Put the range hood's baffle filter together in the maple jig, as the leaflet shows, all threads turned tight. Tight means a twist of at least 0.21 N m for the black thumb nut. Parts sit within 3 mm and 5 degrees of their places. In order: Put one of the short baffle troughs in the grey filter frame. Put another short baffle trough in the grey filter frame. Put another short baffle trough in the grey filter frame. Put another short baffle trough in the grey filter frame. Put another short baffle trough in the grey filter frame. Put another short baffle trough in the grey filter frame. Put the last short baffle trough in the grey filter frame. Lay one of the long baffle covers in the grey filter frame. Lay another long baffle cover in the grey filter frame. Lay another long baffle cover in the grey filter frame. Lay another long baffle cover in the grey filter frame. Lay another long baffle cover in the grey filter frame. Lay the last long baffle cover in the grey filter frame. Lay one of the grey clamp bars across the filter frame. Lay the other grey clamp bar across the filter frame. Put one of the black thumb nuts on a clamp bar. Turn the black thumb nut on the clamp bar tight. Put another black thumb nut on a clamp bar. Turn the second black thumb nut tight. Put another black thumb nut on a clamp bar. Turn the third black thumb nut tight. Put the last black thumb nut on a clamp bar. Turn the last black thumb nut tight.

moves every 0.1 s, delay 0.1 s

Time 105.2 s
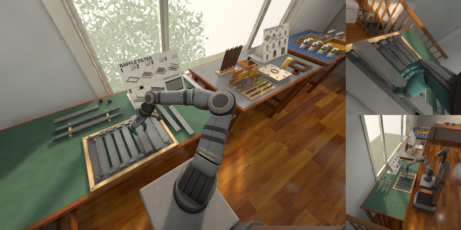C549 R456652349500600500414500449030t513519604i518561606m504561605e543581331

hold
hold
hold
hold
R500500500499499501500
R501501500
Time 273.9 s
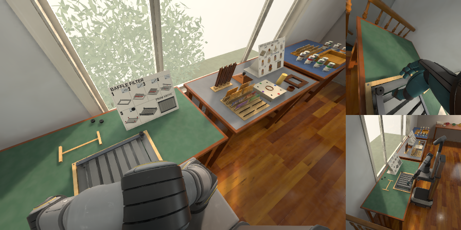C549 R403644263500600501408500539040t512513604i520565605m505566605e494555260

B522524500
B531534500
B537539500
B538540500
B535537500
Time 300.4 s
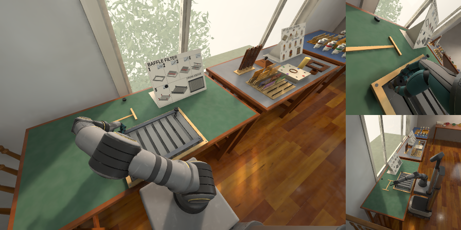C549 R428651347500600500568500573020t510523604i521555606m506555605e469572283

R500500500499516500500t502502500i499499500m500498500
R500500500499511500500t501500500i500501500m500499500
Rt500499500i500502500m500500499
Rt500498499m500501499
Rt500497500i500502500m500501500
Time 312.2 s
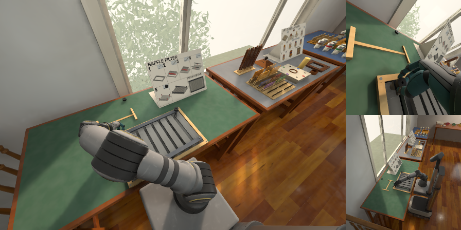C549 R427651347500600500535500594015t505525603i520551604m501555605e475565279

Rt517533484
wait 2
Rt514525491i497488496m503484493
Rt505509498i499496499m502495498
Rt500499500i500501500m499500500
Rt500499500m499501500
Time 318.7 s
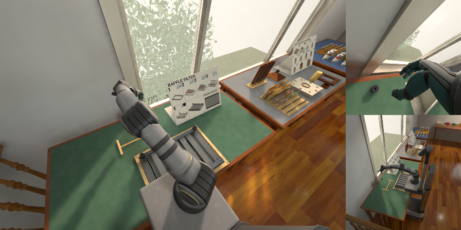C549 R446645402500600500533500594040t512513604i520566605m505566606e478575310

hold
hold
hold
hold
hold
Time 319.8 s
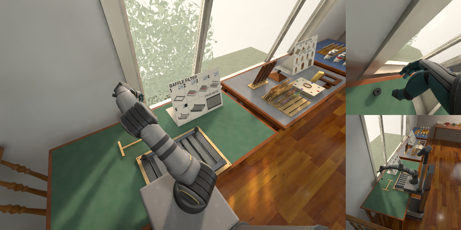C549 R446649402500600500533500594040t512513604i520566605m505566606e477576311

R501552500
R501552500500500500500
R501546500
R501537500
R501527500
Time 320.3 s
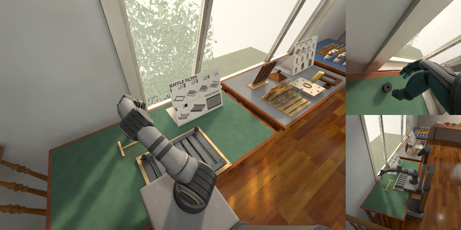C549 R446669402500600500533500594040t512513604i520566605m505566606e472587314

R501518500
R501511500
hold
hold
hold
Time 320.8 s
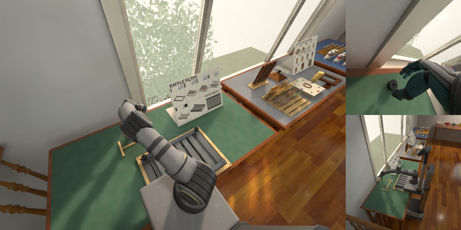C549 R446674402500600500533500594040t512513604i520566605m505566606e471590315

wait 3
R500503501
R500508501
R500513501
R500516501
R501516500
R501515500t501503500i500497500m500497500
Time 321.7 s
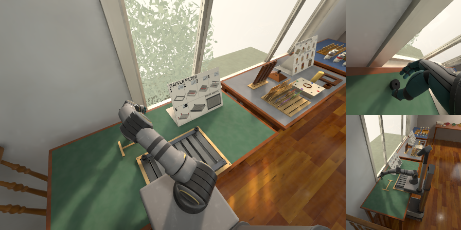C549 R446678402500600500533500594040t512513604i520566605m505566606e470592315

R501511500t501505500i500495500m500495500
R501508501m500495500
Rt500504500i500495500m501494500
Rt500504500i500496500
Rt500499500i499500500m500499499
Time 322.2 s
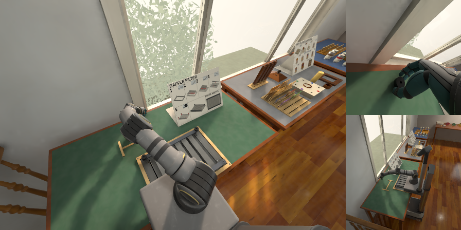C549 R446682402500600500533500594028t513518604i520560605m505559606e470595316

Rt500508498i499496499m500495498
Rt500501500i500498500m500499500
Rt500505499i500498500m500498500
R500498500t501513497i499495499m499493498
R500491499499500500500t502520494i499491498m499490496
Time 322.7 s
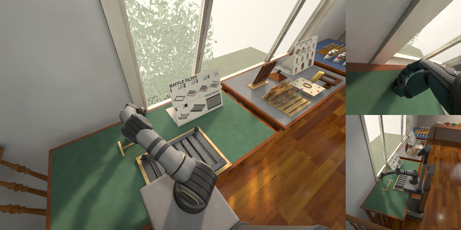C549 R446682402500600500533500594022t513522604i520557605m506557605e470595316

R500482499t501516495i499493498m500491496
R501468498t500509498i500495499m500494498
R501456496t500505499i500498499m500496499
R503443492500499500500t500503500i500499500
R506434487500497500500t499502500m500497500
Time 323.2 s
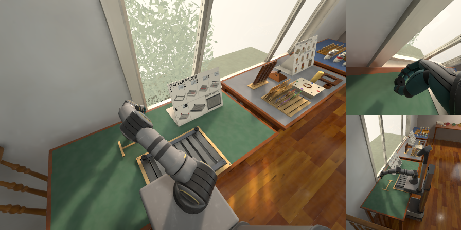C549 R446672401500600500533500594021t513523604i520556605m505556605e472586313

R513429482500494500500i500500501m500498499
R522430477500491500500
R537442473499485500500t500502500
R552458471499479500500t500501500m500498500
R566476473499473500500i500500499m500499500
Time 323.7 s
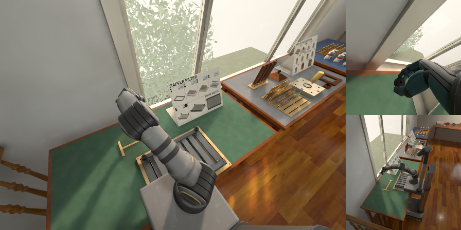C549 R452648395500600500524500597022t513521605i520556606m505556605e480568305

R573489478499471500500
R571496484499471500500t500501500i500501500
R566499490500473500500
R564498495501477499500e552488497
R569498499501482499500e545492497
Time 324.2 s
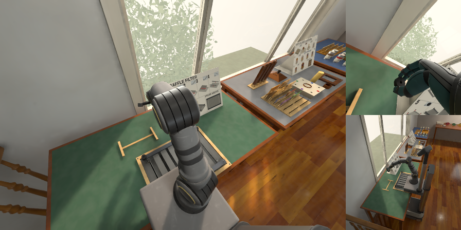C549 R480643386499600498484501599024t513521605i520557605m505556605e509552299

R575498502501488499500
R580498505t500500499
R582499506
R583499508
R582499509500499500500t500501500
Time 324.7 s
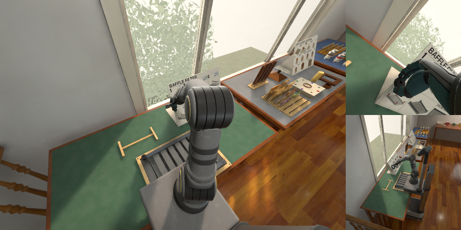C549 R506642387500600499471501596024t512520604i520557605m505556605e520550299

R579500509t501506499i500498499m500497499
R574500508t501509499i499496499m500496499
R564500507
R553500506t500505499i500498500
R539500504t500503499i500499500m500497499
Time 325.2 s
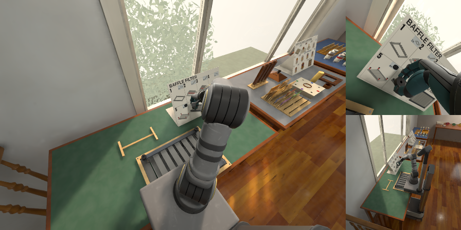C549 R536642390500600499470501595021t513522604i520556605m505556605e530553303

R527500503t500502499
R515500501t500502500i500500499
R508500501t500501500i500501500m500498500
hold
Rm500499500
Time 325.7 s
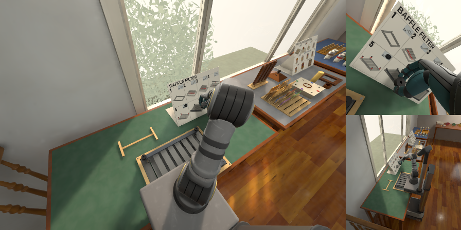C549 R547642391500600499470501595023t513521604i520556605m505556605e534554305

Rt500501500
hold
hold
hold
R499500500t500501500
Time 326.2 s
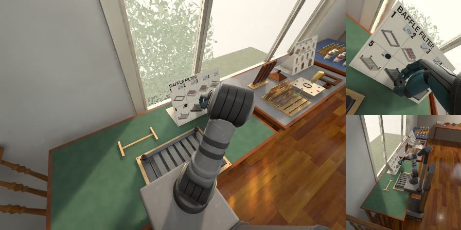C549 R547642391500600499470501595023t513520605i520557605m505556606e534555305

hold
hold
R499499501
hold
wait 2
B499500500
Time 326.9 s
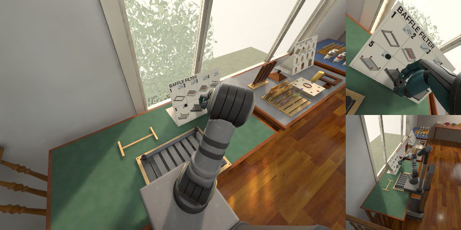C549 R547642391500600499470501595024t513520605i520557605m505556606e534554305

B492502500
R500500500 B482504500
B470507500
B460510500
B452512500
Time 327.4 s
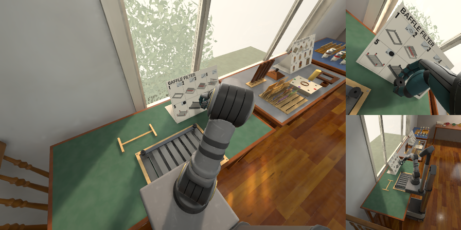C549 R547643391500600499470501595024t513520605i520557605m505556606e533554306

B445513500
B439514501
B436515501
B436515500
B437515500
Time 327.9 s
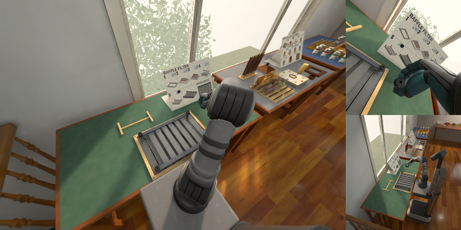C549 R547642391500600499470501595024t513520605i520557605m505556606e533554309

B440514500
B446513500
B453511500
B462509500
B472507500
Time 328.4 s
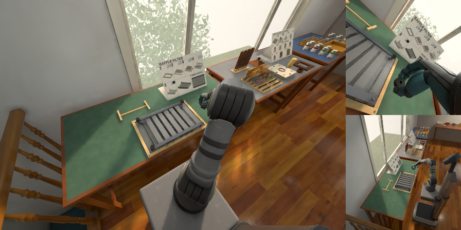C549 R547642391500600499470501595024t513520605i520557605m505556606e533554308

B484504500
hold
hold
hold
hold
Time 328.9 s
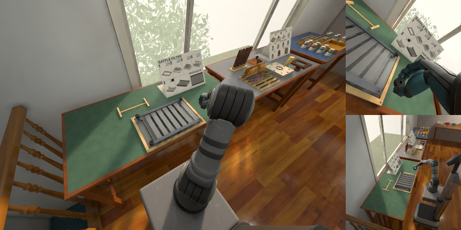C549 R547642391500600499470501595024t513520605i520557605m505556606e534554305

hold
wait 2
R500503500
R500509500e500509500
R500518500e500518500
R499527501e501526501
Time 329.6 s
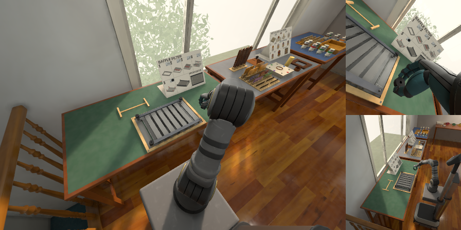C549 R547643391500600499470501595024t513520605i520557605m505556606e534555305

R499533501e502529502
R500532501e501529502
R500530500e500529501
R500529500e500529500
R500528500e500529499
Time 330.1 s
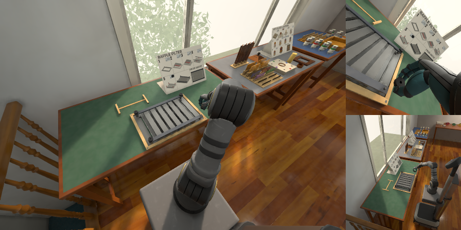C549 R547644391500600499470501595024t513520605i520557605m505556606e534555306

R500526500e499528499
R500521500e498526497
hold
hold
hold
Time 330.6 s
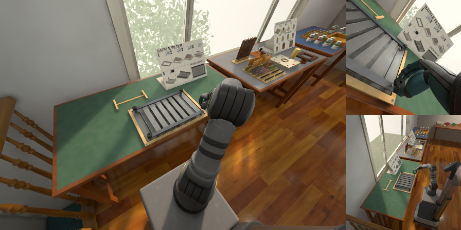C549 R547643391500600499470501595024t513520605i520557605m505556606e534555305

hold
R499501501
R499503502
R499505503
R499506502501500500500
R499506501
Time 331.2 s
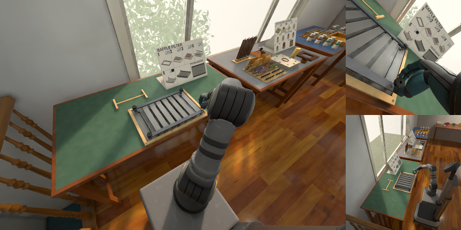C549 R547643391500600499470501595024t513520605i520557605m505556606e534555305

hold
R500503501
hold
hold
hold
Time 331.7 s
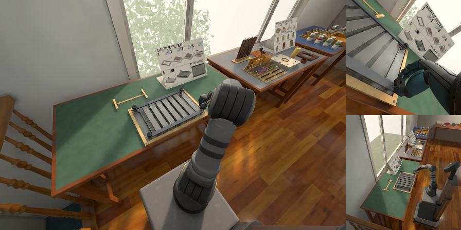C549 R547645392500600500470500595024t513520605i520557605m505556606e535555306

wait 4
R500503501
R500505502
R500508502
R500509501
R500509500
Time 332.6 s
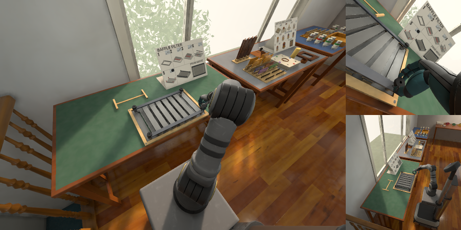C549 R547646392500600500470500595024t513520605i520557605m505556606e535556307

R500508500
R499507500
R499506501
R499505500
R500505500
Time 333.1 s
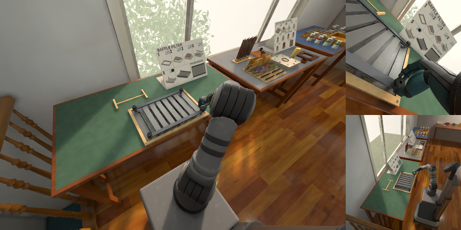C549 R547650392500600500470500595024t513520605i520557605m505556606e536557308

hold
hold
hold
R500500500500506500500
R500500501500513500500
R499500501500524500500
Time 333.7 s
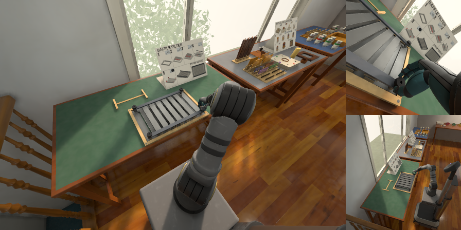C549 R547650392500600500471500596023t513521605i520557605m505556606e537557308

R499500501499533500500
R500500500499539500500
R500500500500541499500
R500500500501540499500e449501507
R500499501501537499500m500498499
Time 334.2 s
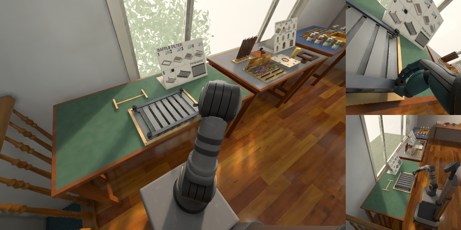C549 R547651392500600498513502599024t513521605i520557605m505558606e527555308

R500498501501532499500
R501497501501524499500t500498500i500502500m500501500
R500496501501516499500t500495500i500505500m500504500
Rt500494500i500506500m500506500
hold
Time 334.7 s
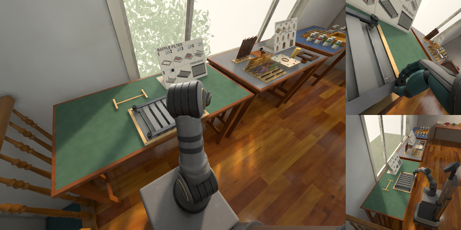C549 R547650392500600500552500585030t513518605i520560605m506560606e507558312

hold
hold
hold
R499500509500497500500
R499499518500493500500
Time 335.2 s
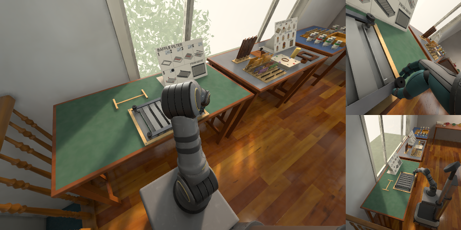C549 R547650393500600500553500585036t513515605i520563605m506564606e507558312

R499499523500489500500
R501500523500488500500
R504500520500487500500t501503500
R509500516500487500500t500506499
R514500510500487500500t498508499
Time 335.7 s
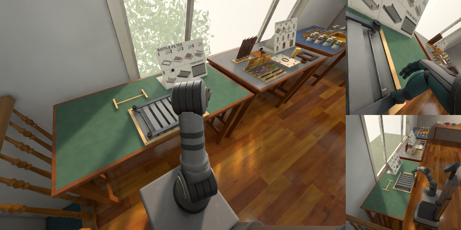C549 R547650401500600499539501592041t516510605i520563605m506564606e515559316

R517499504501487500500t496508499
R517499496501487500500t493507499
R514499489501487500500t491502500
R507500484500487500500t491498500
R500500482500487500500t493494501
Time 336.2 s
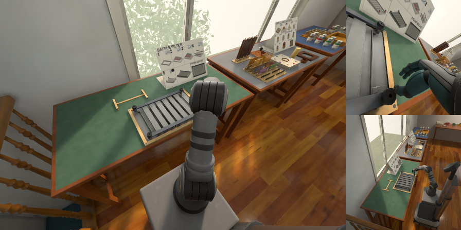C549 R552650400500600500525500597028t513523603i520564605m506564606e524559315

R492500484500487500500t496492501
R486499487500487500500t499493501
R481500493500487500500t501494501
R479499498500487500500t504496501
R481500505500487501500t505498500
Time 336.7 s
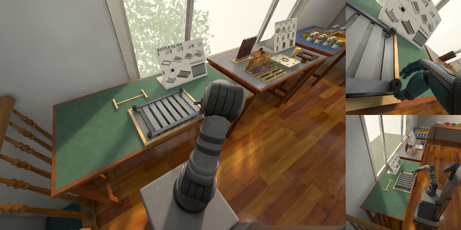C549 R548650395501600500506500600039t506512604i520564605m506564606e531556309

R483500511500487501500t507500500
R488500516500487501500t507503500
R494500519500487500500t506506500
R502500518500487500500t504509500
R508500515500487500500t501511499
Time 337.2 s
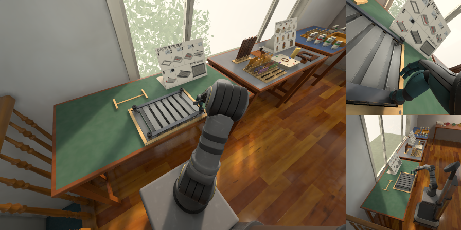C549 R543650399500600500490500599043t516508605i520564605m506564606e534558311

R514500509500488500500t498510499
R517500503500488500500t495508499
R517501496500487500500t493503500
R514501489500487500500t492498501
R508501484500487500500t492494501
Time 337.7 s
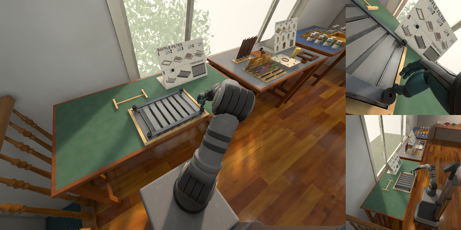C549 R547650401500600499473501596026t517525603i520564605m506564606e540561313

R501501481500487500500t494490501
R493501481500487500500t497488502
R487501484500487500500t500487502
R481501490500487500500t504490501
R479501496500487500500t507494501
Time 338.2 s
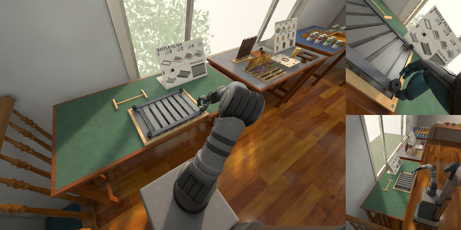C549 R546650395501600500455500589039t506512604i520564605m506564606e544560309

R479501503500487500500t508498501
R483501509499487500500t508503500
R488500514499488501500t506506500
R494500517500488501500t504509500
R502500516500488500500t500511500
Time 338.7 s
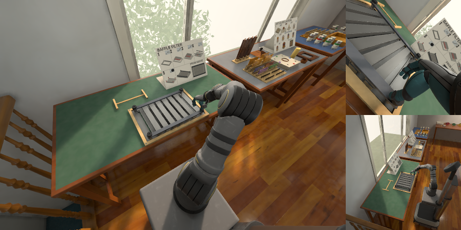C549 R540650397500600500440500580044t519507605i520564605m506564606e545563313

R509501514500487500500t496511499
R515501508500487499500t495509499
R518502501500487500500t493504499
R517502493500487500500t491499500
R514502487500487500500t491494501
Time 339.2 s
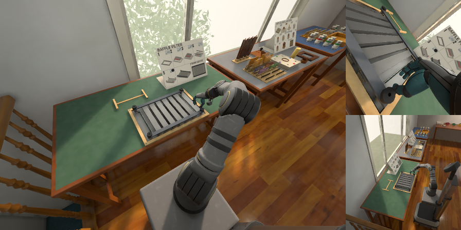C549 R544650400500600500427500568025t515526602i520564605m506564606e548568316

R509502482500487500500t493490502
R503502479499487500500t497487502
R495501480499487500500t501487502
R488501483499488500500t505490501
R483501489500488500500t508495501
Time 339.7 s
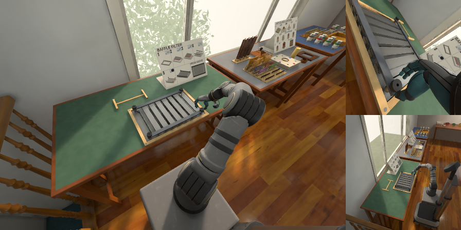C549 R545650394500600500417500556038t505513604i520564605m506564606e550568315

R480501494499488500500t509499501
R481501502499487500500t508504501
R483500508499487500500t506507500
R489500513500487500500t503510500
R496501516500487500500t499512499
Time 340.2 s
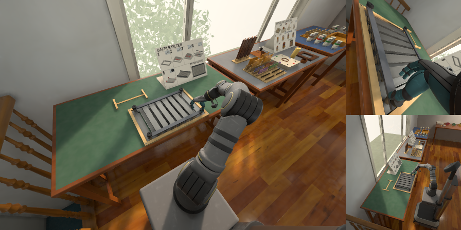C549 R539650393500600500409500541045t518506605i520564605m506564606e549568316

R503501516500487500500t496511499
R511502513500487499500t492508499
R517502508500487499500
R521502502500487499500t491498501
R523502498500488500500t492494501
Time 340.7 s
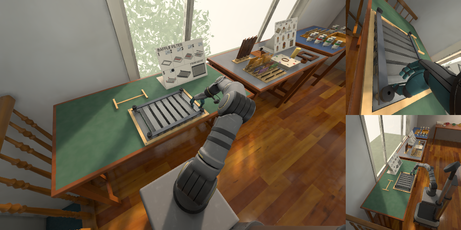C549 R540650397500600500403500524026t516525603i520564605m506564606e551575322

R523502493499488500500t496496502i500497500m500496500
R517502487499487500500t501500501i500495500m500494499
R510502483500488499500i500495500m500494500
R504501486500491499500t502504500i500495500m500494500
Rt502499500i500495500m500495500
